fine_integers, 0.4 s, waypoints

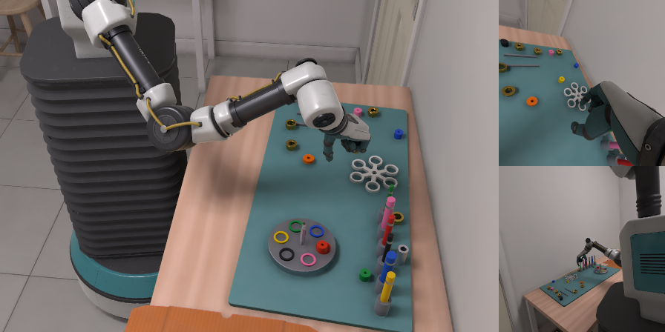R 538 -428 133, -4 7 -100, 88 47 0, 25, tips 15 19 124, 15 74 125, 6 44 74, -10 40 66, -22 39 60. Base. Camera 257 -1328 970, 6 72 -69, 100 -8 0
53829,-42841,13332,-15789,-26340,-620,2468,1544,1944,12412,1545,7447,12539,648,4377,7429,-996,4044,6594,-2161,3908,5967,0,0,0

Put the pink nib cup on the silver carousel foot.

59489,-28754,13148,-14140,-26586,-1057,2477,1562,1980,12415,1545,7492,12530,648,4380,7444,-999,4053,6611,-2147,3885,5975,-22,-18,1
